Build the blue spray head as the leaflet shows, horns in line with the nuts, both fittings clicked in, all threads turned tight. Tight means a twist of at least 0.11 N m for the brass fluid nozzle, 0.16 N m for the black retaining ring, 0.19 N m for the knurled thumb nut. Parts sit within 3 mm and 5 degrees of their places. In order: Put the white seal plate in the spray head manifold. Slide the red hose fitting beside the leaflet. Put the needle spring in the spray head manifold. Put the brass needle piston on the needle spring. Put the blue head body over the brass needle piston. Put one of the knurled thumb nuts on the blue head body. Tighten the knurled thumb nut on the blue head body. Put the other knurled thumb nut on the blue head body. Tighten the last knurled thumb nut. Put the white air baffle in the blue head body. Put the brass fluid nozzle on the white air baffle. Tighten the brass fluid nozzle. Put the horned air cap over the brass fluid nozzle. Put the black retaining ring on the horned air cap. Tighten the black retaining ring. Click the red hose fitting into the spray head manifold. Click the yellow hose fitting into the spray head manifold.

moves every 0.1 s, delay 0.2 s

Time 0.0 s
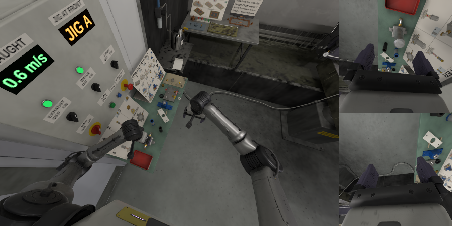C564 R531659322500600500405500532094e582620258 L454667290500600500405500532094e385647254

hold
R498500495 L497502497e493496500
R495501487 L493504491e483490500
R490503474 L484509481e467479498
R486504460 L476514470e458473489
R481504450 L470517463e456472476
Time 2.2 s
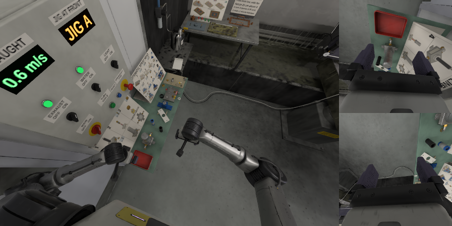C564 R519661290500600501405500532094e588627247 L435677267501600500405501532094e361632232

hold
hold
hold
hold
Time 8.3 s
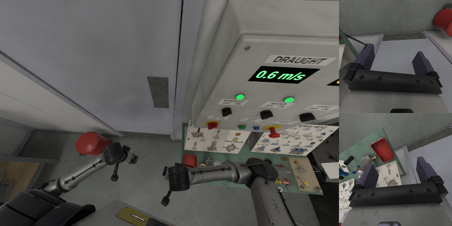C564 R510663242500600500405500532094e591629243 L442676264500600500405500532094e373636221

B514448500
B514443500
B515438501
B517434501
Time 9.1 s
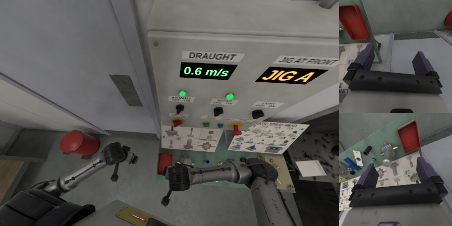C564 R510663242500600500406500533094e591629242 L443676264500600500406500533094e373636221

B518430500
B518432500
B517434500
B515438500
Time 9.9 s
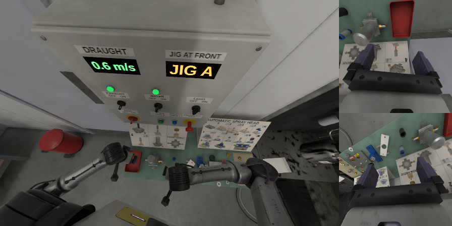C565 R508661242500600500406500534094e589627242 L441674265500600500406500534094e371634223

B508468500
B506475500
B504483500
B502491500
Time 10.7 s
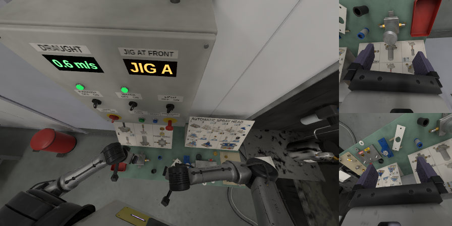C564 R512660248500600500405500531094e592626250 L444673269500600500405500531094e375633225

R500501500500500500466
R499508500500502500500
R498518500500504500500
R497533500500507500500
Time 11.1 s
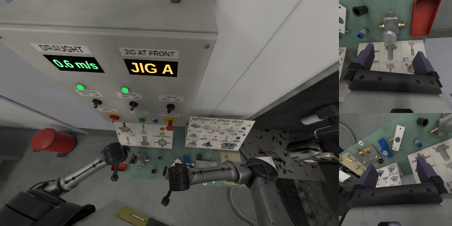C564 R512660248500600500405500531094e592626250 L444673269500600500405500531094e375633225

R495546500500510500500
R494554500500511500500e494518480
R493557501500512500500e492518481
R493558501500512500500e489518481
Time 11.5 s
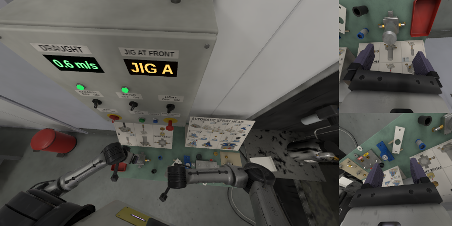C564 R510673248500600500409500540062e592631244 L444673269500600500405500531094e375633225

R493558501500512500500e487519481
R493558500500512500500e485518481
R494556501501512501500e483517483
R495548501501510501500e484514486
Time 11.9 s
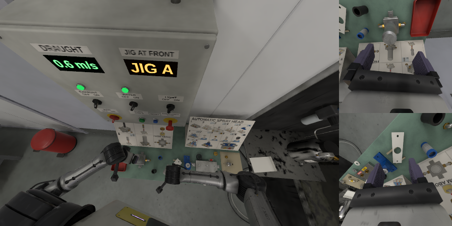C564 R503699242501600500417501556060e583641229 L440676263500600500405500532094e371636220

R496539500500507500500e486511490
R498525500500504500500
R499512500
R500504501
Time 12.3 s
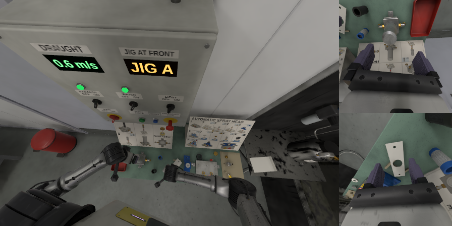C564 R505717249500600500426501567060e580645230 L444673269500600500405500531094e375633225

hold
hold
hold
R500503499
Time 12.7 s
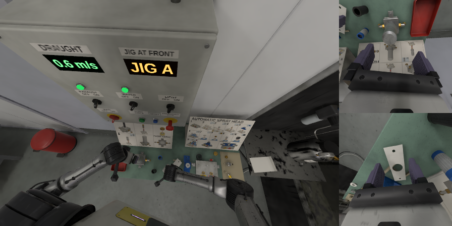C564 R505721249500600500426500568060e579646229 L444673270500600500405500531094e375633225

R501508499
R501514499
R500518500501500500500
R500517500
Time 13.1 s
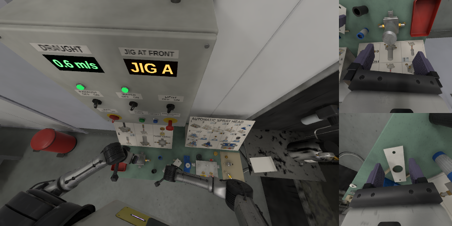C564 R505723249500600500426500568060e579646229 L444673269500600500405500531094e375633225

R500515500
R500510500
R500505500
hold
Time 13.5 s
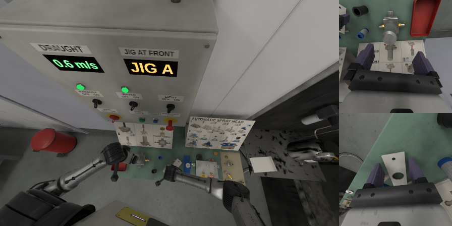C564 R505730249500600501426500568060e576648227 L444673269500600500405500531094e375633225

hold
R500500501500500500474
hold
hold
R500500500
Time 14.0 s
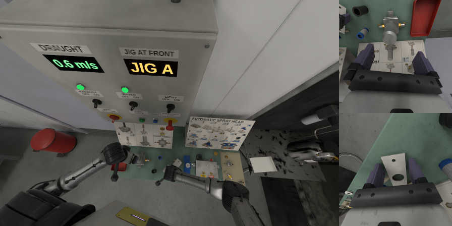C564 R505731249500600501426500568060e575648227 L444673269500600500405500531094e375633225

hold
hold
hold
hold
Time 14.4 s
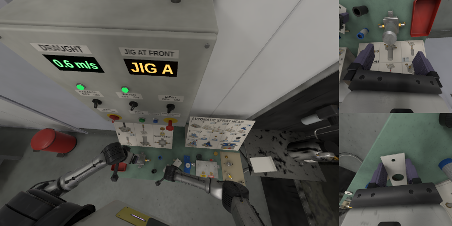C564 R505731249500600501426500568046e575648227 L444673269500600500405500531094e375633225

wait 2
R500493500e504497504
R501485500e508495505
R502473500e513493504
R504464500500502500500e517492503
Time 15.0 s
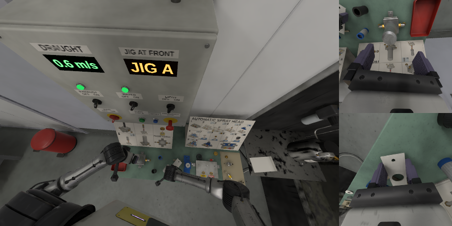C564 R505729249500600501426500568045e576648228 L444673269500600500405500531094e375633225

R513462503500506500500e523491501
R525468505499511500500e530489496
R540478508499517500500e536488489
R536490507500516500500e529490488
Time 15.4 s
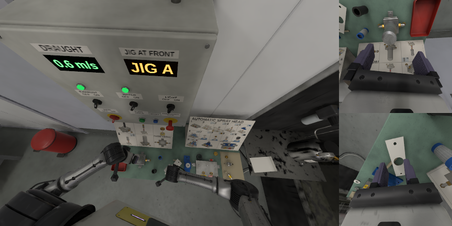C564 R509715249500600501430499572035e583644229 L443673270500600500405500531094e375633225

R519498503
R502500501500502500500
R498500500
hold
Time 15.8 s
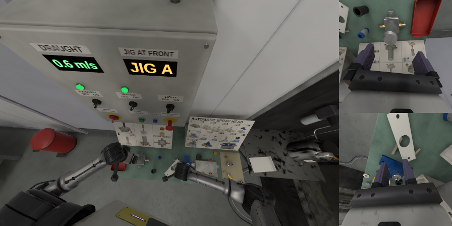C564 R520710252500600501443499582034e593641225 L444673269500600500405500531094e375633225

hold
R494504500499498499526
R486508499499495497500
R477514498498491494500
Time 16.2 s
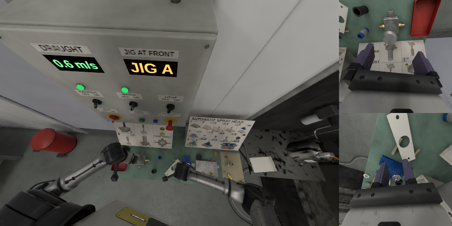C564 R520711252500600500443500582034e594641225 L444673269500600500405500531094e375633225

R472519497498489492500
R474520498498490493500
R481518499499492495500
R491513499e484503506
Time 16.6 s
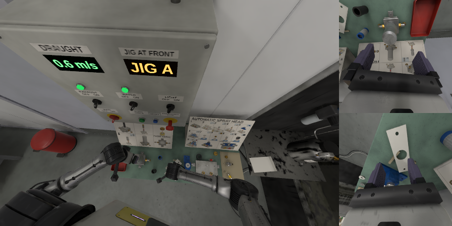C564 R510717251509600498433507574059e582644229 L444673270500600500405500531094e375633225

R498507499
R501503500500500500500
hold
hold
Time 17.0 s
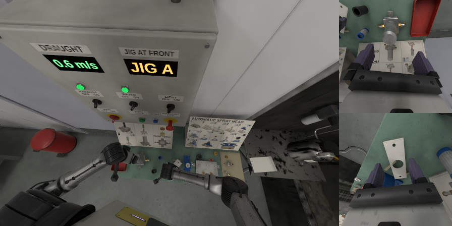C564 R507722250512599498430510571060e574646232 L444673270500600500405500531094e375633225

hold
R500503500500500499500
R500507500
R500513499499500498500
R500517499
